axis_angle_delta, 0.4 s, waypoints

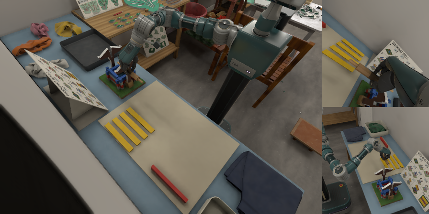R 535 -374 240, 1 -7 -100, 100 0 1, 8, tips 15 31 125, 16 65 125, 6 43 72, -10 40 64, -21 40 58. Base. Camera 902 149 835, -44 -36 -82, -69 72 6

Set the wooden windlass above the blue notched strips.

position: -4.7 -16.0 1.8; rotation: -0.59 0.32 -0.74 0.7; gripper: 0.0; thumb: 0.0 0.3 -0.1; index: 0.0 -0.2 0.0; middle: 0.0 0.0 0.0; ring: 0.0 0.0 0.0; little: 0.0 0.0 0.0
base: 0.0 0.0 0.0
